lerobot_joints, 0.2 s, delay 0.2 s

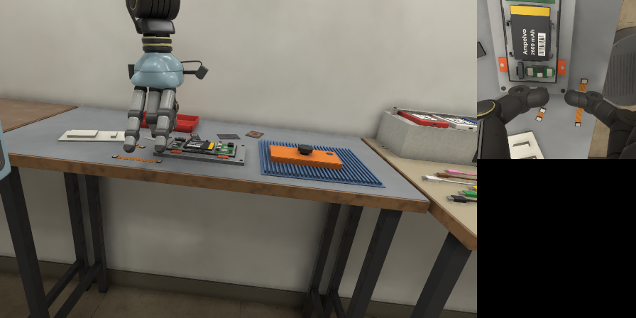R joints 72 42 56 126 119 -46 40, 511 -256 50, -3 -8 -100, -97 25 1, 19, tips 0 -22 158, 30 124 157, 0 21 160, -30 122 160. Torso joints 475. Camera -128 -285 254, 90 -21 -37, -19 -98 10
{"j1.pos": 72.3, "j2.pos": 42.2, "j3.pos": 56.0, "j4.pos": 125.7, "j5.pos": 119.4, "j6.pos": -46.0, "j7.pos": 40.4, "grip.pos": 13, "thumb_x.pos": 0.0, "thumb_y.pos": -21.9, "thumb_z.pos": 158.5, "index_x.pos": 30.3, "index_y.pos": 124.4, "index_z.pos": 156.9, "middle_x.pos": 0.0, "middle_y.pos": 20.7, "middle_z.pos": 160.0, "ring_x.pos": -30.3, "ring_y.pos": 121.6, "ring_z.pos": 159.8, "t1.pos": 475.0}

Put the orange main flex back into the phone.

{"j1.pos": 61.2, "j2.pos": 38.9, "j3.pos": 54.3, "j4.pos": 132.4, "j5.pos": 116.0, "j6.pos": -46.7, "j7.pos": 56.0, "grip.pos": 10, "thumb_x.pos": 0.0, "thumb_y.pos": -19.3, "thumb_z.pos": 158.0, "index_x.pos": 30.3, "index_y.pos": 125.4, "index_z.pos": 156.9, "middle_x.pos": 0.0, "middle_y.pos": 17.0, "middle_z.pos": 160.7, "ring_x.pos": -30.3, "ring_y.pos": 124.6, "ring_z.pos": 156.8, "t1.pos": 475.1}
